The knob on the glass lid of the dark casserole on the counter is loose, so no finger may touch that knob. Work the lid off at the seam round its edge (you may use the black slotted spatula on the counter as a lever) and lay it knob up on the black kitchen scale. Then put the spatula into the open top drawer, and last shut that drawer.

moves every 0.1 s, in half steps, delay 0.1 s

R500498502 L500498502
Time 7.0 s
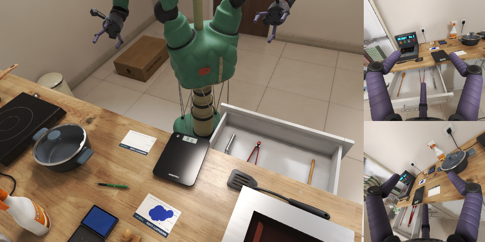C548 R410622482487507401403521515102e454541524 L577616464449507414417470547102e593540563

R500502502 L500502502
R500516502e498518500 L500516502e500518500
R500536502e498538500 L500534502e502536498
R500556502e494556501 L498554502e503554495
R500564502e492564501 L498564502e505562493
R498564502e492564501 L500564502e503564495
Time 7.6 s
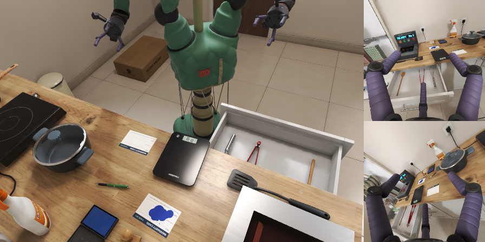C548 R410628482487507401403521515102e453548524 L577622464449507414417470547102e594546562

R498562502e496562501 L500562502e502564498
R498554502e504560499 L500554502e497560505
R500538502e512548496 L499540504e493550509
Re512528496
L500506502
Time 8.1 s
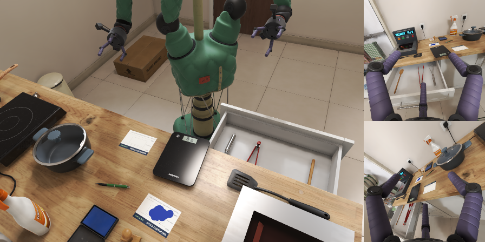C548 R409640481487507401403521515102e454558524 L576634464449507414417470547102e593557563

hold
hold
R495504493503498508497
R489508481508496517492
R481514466514492528500
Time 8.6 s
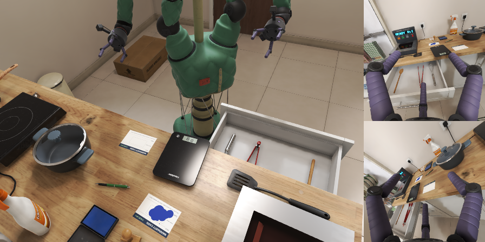C548 R409640481487508401403519514102e454558524 L577634464449507414417470547102e593557563

R476518457517490536487
R473522451520490540500
R473522447522490541488
R473522447522490543500
R473522447522490543495
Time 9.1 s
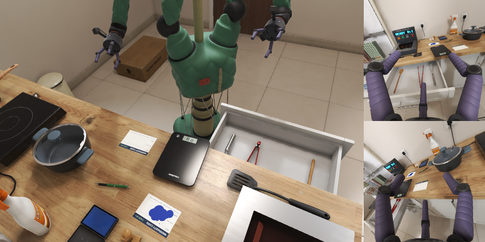C548 R405644472491516402401494509083e453559525 L577634464449507414417470547102e593557563

R471522448522490545500
R471522448522490543494
R471522448522490543500
R471522448522490543495
R471522448522490545500
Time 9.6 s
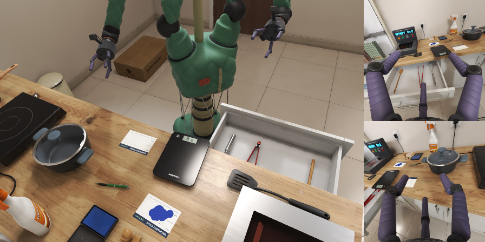C548 R399649461491528404406465498071e452560526 L577634464449507414417470547102e593557563

R471522448524490545494
R471520448522490545500
R471520448522490543495
R471522448522490543500
R471522448522490543494
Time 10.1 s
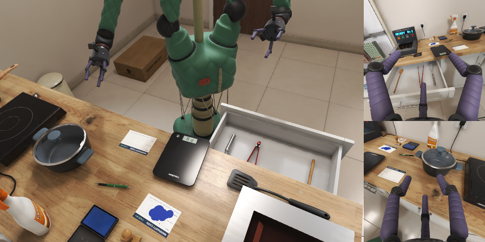C548 R394654450488538408421440485059e449561526 L577634464449507414417470547102e593557563

R469522448522490545500
R471522448522488545495
R471520448522488545500
R471520448522490543494
R469520450522490543500
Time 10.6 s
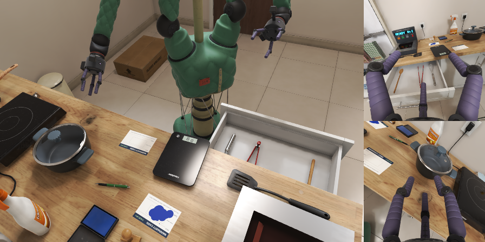C548 R388659439482547414444423470047e446565524 L576634464449507414417470547102e593557563

R469522450522490543495
R469520450522490545500
R471520450522490543497
R474516455519492538500
R479512467516492530500
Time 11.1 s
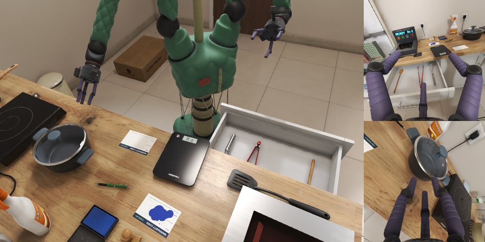C548 R382663429474553419470416455036e443570520 L576634464449507414417470547102e593557563

R487506480
R495502491506498511500
L501498504
R500496502
hold
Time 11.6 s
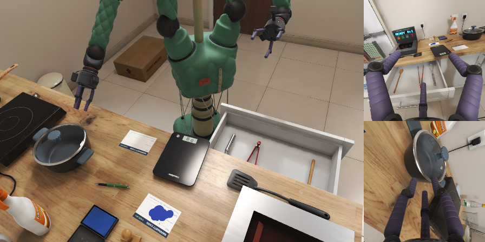C548 R380665425470555422480416449036e442572519 L576634464449507414417470547102e593557563

hold
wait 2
R501494504
hold
hold
R501494504
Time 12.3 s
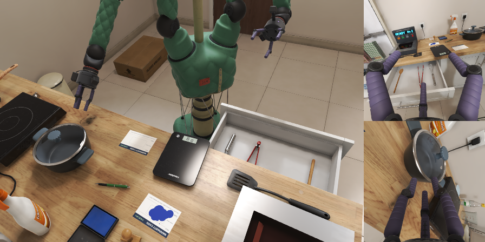C548 R380665425469555422480416449036e443572520 L576634464449507414417470547102e593557563

hold
hold
hold
R494524489496500501500
R488550473492500501500
R485566462492500501500
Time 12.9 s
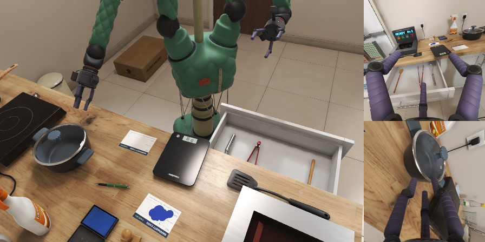C548 R379666424469554421481416450036e441575518 L577634464449507414417470547102e593557563

R482562458492500503500
R483544462494500503500
R485526466
R487512467
R490504469498500500500
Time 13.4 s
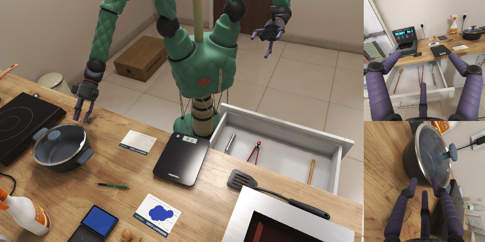C548 R376676417469551419482414453036e436584512 L576634464449507414417470547102e593557563

R493502477
hold
hold
R500496502500500500464
hold
